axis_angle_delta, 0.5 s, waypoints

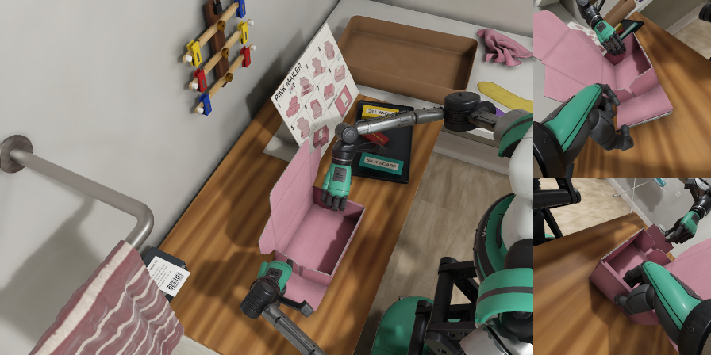R 459 -148 49, 0 1 -100, -14 99 1, 4, tips 15 38 124, 21 59 124, 5 55 125, -12 51 120, -28 56 109. L 516 179 82, 0 -9 -100, -6 99 -9, 26, tips 16 -19 106, 16 -77 108, 7 -44 74, -10 -40 66, -21 -39 60. Base. Camera 323 653 1195, 26 -56 -79, -93 -38 -4

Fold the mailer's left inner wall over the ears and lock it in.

right position: 0.0 0.0 -0.5; rotation: -0.27 0.94 0.20 0.3; gripper: 0.0; thumb: -0.1 2.2 -0.9; index: -0.1 -1.3 -0.5; middle: 0.0 -0.6 -0.3; ring: 0.1 -0.4 -0.2; little: 0.0 0.0 0.0
left position: 0.6 6.1 0.6; rotation: -0.98 0.01 -0.21 20.4; gripper: 2.8; thumb: 0.0 0.1 0.0; index: 0.0 0.0 0.0; middle: 0.0 0.0 0.1; ring: 0.0 0.0 0.1; little: 0.0 0.0 -0.1
base: 0.0 0.0 0.0
